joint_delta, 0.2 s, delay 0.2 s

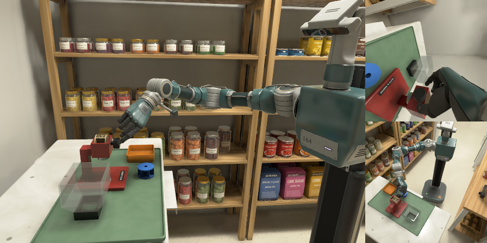R joints 72 63 -59 94 86 -50 -63, 660 -275 165, 68 -19 -71, 28 96 0, 30, tips 15 15 125, 15 78 126, 6 44 74, -9 40 66, -21 39 59. Torso joints 626. Base. Camera 776 532 470, -36 -88 -30, -93 38 2

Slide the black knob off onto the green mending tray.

R488483498465505513472498t500501500i500498500m500500500r500500500l500500500 B500500500
